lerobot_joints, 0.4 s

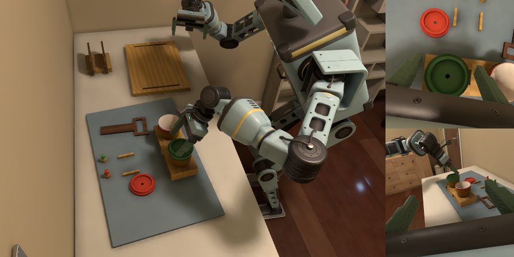R joints 57 30 -3 121 -75 70 -39, 465 -134 269, 16 98 -7, 99 -16 7, 110. L joints 120 64 -88 122 -121 78 68, 550 309 146, 54 7 -84, 13 -99 0, 85. Torso joints 346. Base. Camera 631 1048 1006, -12 -67 -73, -99 12 5
{"right_j1.pos": 56.5, "right_j2.pos": 30.4, "right_j3.pos": -3.3, "right_j4.pos": 120.9, "right_j5.pos": -75.0, "right_j6.pos": 70.0, "right_j7.pos": -39.4, "right_grip.pos": 100, "left_j1.pos": 119.7, "left_j2.pos": 64.0, "left_j3.pos": -87.7, "left_j4.pos": 121.6, "left_j5.pos": -120.8, "left_j6.pos": 77.5, "left_j7.pos": 67.9, "left_grip.pos": 78, "t1.pos": 345.6, "forward.pos": 0.0, "left.pos": 0.0, "turn_left.pos": 0.0}

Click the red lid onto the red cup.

{"right_j1.pos": 56.5, "right_j2.pos": 30.4, "right_j3.pos": -3.3, "right_j4.pos": 120.9, "right_j5.pos": -75.0, "right_j6.pos": 70.0, "right_j7.pos": -39.4, "right_grip.pos": 100, "left_j1.pos": 119.7, "left_j2.pos": 66.1, "left_j3.pos": -84.7, "left_j4.pos": 106.9, "left_j5.pos": -106.5, "left_j6.pos": 63.0, "left_j7.pos": 31.3, "left_grip.pos": 80, "t1.pos": 345.6, "forward.pos": -0.1, "left.pos": 0.2, "turn_left.pos": 0.0}
